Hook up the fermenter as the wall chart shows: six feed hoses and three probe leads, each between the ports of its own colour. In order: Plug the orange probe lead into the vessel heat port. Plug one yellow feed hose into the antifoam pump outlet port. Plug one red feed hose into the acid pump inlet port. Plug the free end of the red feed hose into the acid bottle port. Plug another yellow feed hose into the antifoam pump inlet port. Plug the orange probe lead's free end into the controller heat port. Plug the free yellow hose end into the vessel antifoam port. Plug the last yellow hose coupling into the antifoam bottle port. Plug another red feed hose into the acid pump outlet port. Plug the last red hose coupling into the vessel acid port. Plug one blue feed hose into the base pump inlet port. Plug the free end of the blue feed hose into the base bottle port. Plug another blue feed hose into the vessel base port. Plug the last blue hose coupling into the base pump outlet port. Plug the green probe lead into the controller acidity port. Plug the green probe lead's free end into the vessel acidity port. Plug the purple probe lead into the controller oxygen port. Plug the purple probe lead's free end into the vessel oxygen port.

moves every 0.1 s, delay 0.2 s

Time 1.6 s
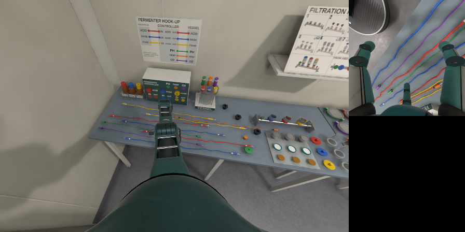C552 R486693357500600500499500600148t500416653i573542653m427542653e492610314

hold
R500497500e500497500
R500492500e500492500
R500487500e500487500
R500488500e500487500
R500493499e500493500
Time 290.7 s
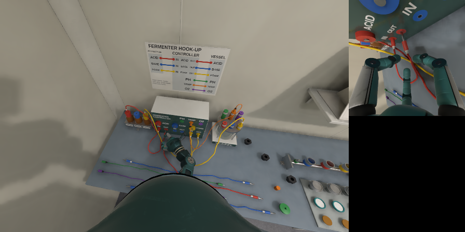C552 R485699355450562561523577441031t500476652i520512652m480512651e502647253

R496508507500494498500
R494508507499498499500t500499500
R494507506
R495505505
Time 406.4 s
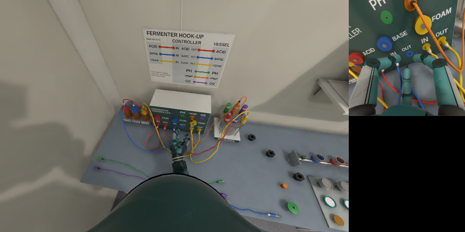C552 R509677353517526595553579469034t500475652i522513653m478513652e497647235

R493470489500499500500t500503499i497498499m503498499
R495469494501498501500t500509497i489493495m511494495
R498470500501497502500t500503499i495497498m504497498
R503472505501496503500t500508497i489494495m511494495
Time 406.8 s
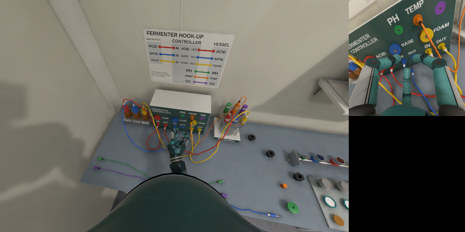C552 R506667349516527595553579469033t500475652i521512652m479512652e496646226

R510474506500495503500t500496502i506503503m495503503
R516477502499496503500
R521482494497497504500
R526486486494499504500
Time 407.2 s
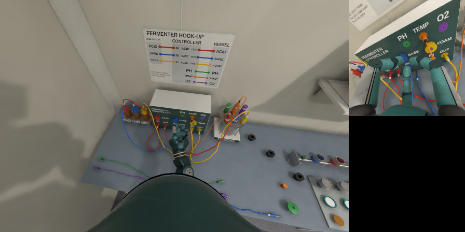C552 R507654350510526596552581472015t500482650i513507649m487507649e495646226

R530492479491501505500
R533498472489502505500
R534503467488503505500
R534507464487505506500
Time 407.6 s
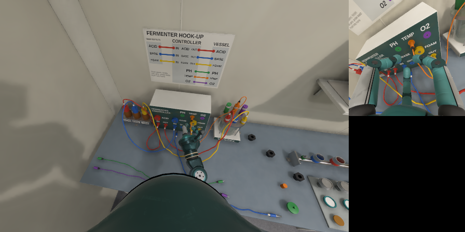C552 R520648343506537593546581465030t500477653i520512652m480511652e490646228

R533508464486507506500
R532509463486507506500
R532510463487508506500
R533511464487508505500
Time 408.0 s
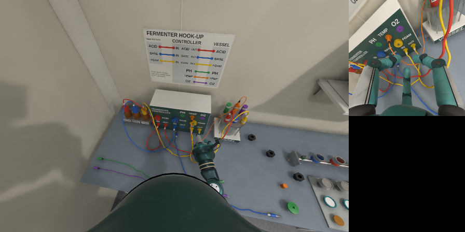C552 R535652326509555583536576446030t500477653i520512652m480511652e483645232

R534511464487508504500
R535511465487508504500
R536512466487508504500
R537512467488507504500
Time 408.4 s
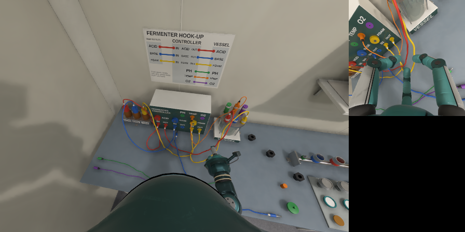C552 R550657309514571569523566428030t500477653i520512652m480511652e484646239

R537512468489507504500
R538511469488506504500
R539511470488506504500
R540511470489506503500
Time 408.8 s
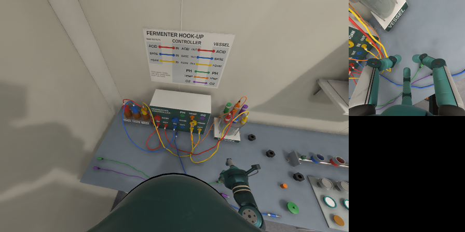C552 R566663294515583554510553416030t500477653i520512652m480511652e495648243

R540511470489506504500
R540510471489505505500
R541510471489505505500
R541511472488506505500
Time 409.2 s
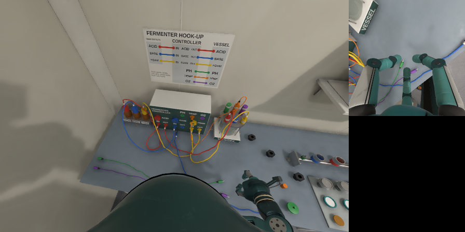C552 R584668280513591539499539408030t500477653i520512652m480511652e512647243

R541513472488506505500
R540515472488506506500
R537518472488506506500
R534521472488506505500
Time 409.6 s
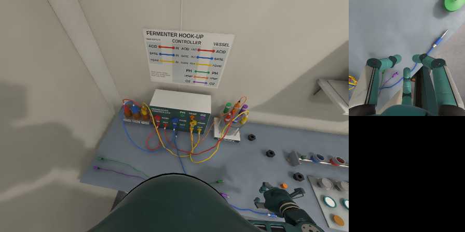C552 R602674267507597522489522403030t500477653i520512652m480511652e530642242

R529523475489506504500
R521521479490505503500
R512515486493503501500
R504507494
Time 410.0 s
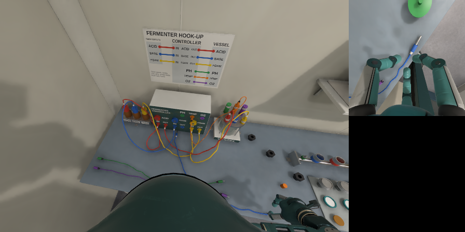C552 R615683255500600505479504402030t500477653i520512652m480511652e545634240

hold
hold
hold
R500500501
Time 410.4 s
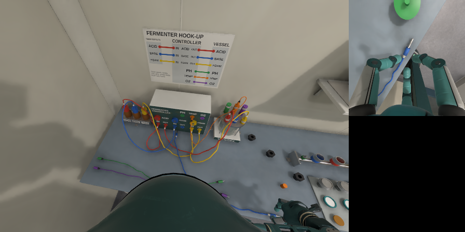C552 R617686252499600500477500403030t500477653i520512652m480511652e548632240

R500502501
R500509501
R500517501
R500520502
